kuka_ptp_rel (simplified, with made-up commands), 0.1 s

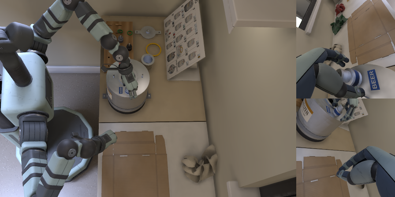R joints 159 78 67 133 78 -26 -60, 360 -265 1048, 0 0 -100, 83 56 0, 0, tips 13 37 104, 14 46 105, 5 37 57, -8 35 50. L joints 138 17 53 101 22 -25 -56, 478 -26 1009, 0 2 -100, -39 92 1, 60, tips 13 -2 105, 20 -76 106, 6 -75 105, -8 -34 55. Torso joints 654. Base. Camera 372 -599 2264, 14 38 -91, 99 -14 9

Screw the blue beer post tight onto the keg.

R: GRIP(0.4)
L: PTP_REL {A1 -0.01, A2 -0.25, A3 0.09, A4 -0.36, A5 0.02, A6 -0.20, A7 0.10}
L: GRIP(60.4)
L: SET_ring({ring_x 0.0, ring_y 0.4, ring_z 1.1})
